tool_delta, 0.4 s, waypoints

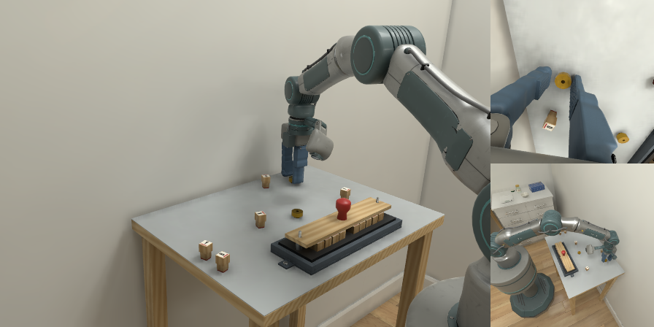R 154 476 1213, 0 100 -1, 48 -1 -88, 36. Camera 494, 1 34 94, 100 -2 0

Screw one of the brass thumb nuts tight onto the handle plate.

R500498506500501500464
